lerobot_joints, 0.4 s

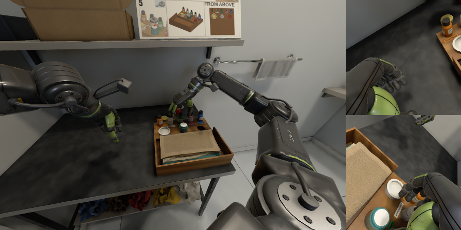R joints 83 69 -64 89 117 -86 -50, 453 -335 114, 1 1 -100, 28 96 1, 57, tips 15 11 125, 24 82 126, 7 83 126, -10 40 66, -22 39 60. L joints 130 15 -108 101 -79 62 -108, 438 -46 160, -16 -6 -99, -96 25 14, 46, tips 15 -16 124, 21 -77 125, 4 -78 125, -13 -78 122, -28 -80 109. Torso joints 238. Base. Head -33 35. Camera 94 -51 444, 68 -45 -58, -55 -84 0
{"right_j1.pos": 83.5, "right_j2.pos": 69.5, "right_j3.pos": -64.0, "right_j4.pos": 89.3, "right_j5.pos": 117.2, "right_j6.pos": -86.3, "right_j7.pos": -50.4, "right_grip.pos": 59, "right_thumb_x.pos": 15.1, "right_thumb_y.pos": 10.7, "right_thumb_z.pos": 124.7, "right_index_x.pos": 24.2, "right_index_y.pos": 82.2, "right_index_z.pos": 125.7, "right_middle_x.pos": 6.5, "right_middle_y.pos": 82.8, "right_middle_z.pos": 125.6, "right_ring_x.pos": -9.8, "right_ring_y.pos": 40.2, "right_ring_z.pos": 65.9, "right_little_x.pos": -21.5, "right_little_y.pos": 38.9, "right_little_z.pos": 59.7, "left_j1.pos": 129.8, "left_j2.pos": 15.4, "left_j3.pos": -108.2, "left_j4.pos": 100.8, "left_j5.pos": -79.0, "left_j6.pos": 61.8, "left_j7.pos": -108.1, "left_grip.pos": 48, "left_thumb_x.pos": 15.0, "left_thumb_y.pos": -16.1, "left_thumb_z.pos": 124.3, "left_index_x.pos": 20.9, "left_index_y.pos": -77.4, "left_index_z.pos": 125.5, "left_middle_x.pos": 3.9, "left_middle_y.pos": -77.5, "left_middle_z.pos": 125.2, "left_ring_x.pos": -12.5, "left_ring_y.pos": -77.9, "left_ring_z.pos": 121.8, "left_little_x.pos": -27.6, "left_little_y.pos": -79.8, "left_little_z.pos": 108.8, "t1.pos": 238.2, "forward.pos": 0.0, "left.pos": 0.0, "turn_left.pos": 0.0, "pan.pos": -33.2, "tilt.pos": 35.4}

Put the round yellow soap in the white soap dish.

{"right_j1.pos": 87.4, "right_j2.pos": 58.2, "right_j3.pos": -67.1, "right_j4.pos": 75.1, "right_j5.pos": 113.4, "right_j6.pos": -87.0, "right_j7.pos": -51.1, "right_grip.pos": 59, "right_thumb_x.pos": 15.2, "right_thumb_y.pos": 10.9, "right_thumb_z.pos": 124.7, "right_index_x.pos": 24.2, "right_index_y.pos": 83.2, "right_index_z.pos": 125.7, "right_middle_x.pos": 6.5, "right_middle_y.pos": 83.1, "right_middle_z.pos": 125.6, "right_ring_x.pos": -9.9, "right_ring_y.pos": 40.2, "right_ring_z.pos": 66.0, "right_little_x.pos": -21.3, "right_little_y.pos": 38.9, "right_little_z.pos": 59.7, "left_j1.pos": 129.8, "left_j2.pos": 15.4, "left_j3.pos": -108.3, "left_j4.pos": 100.9, "left_j5.pos": -79.0, "left_j6.pos": 61.8, "left_j7.pos": -107.9, "left_grip.pos": 48, "left_thumb_x.pos": 15.1, "left_thumb_y.pos": -15.9, "left_thumb_z.pos": 124.4, "left_index_x.pos": 20.8, "left_index_y.pos": -78.1, "left_index_z.pos": 124.9, "left_middle_x.pos": 4.0, "left_middle_y.pos": -77.9, "left_middle_z.pos": 125.3, "left_ring_x.pos": -12.8, "left_ring_y.pos": -77.5, "left_ring_z.pos": 121.9, "left_little_x.pos": -27.8, "left_little_y.pos": -79.3, "left_little_z.pos": 109.0, "t1.pos": 238.8, "forward.pos": 0.0, "left.pos": 0.0, "turn_left.pos": 0.0, "pan.pos": -33.1, "tilt.pos": 35.4}
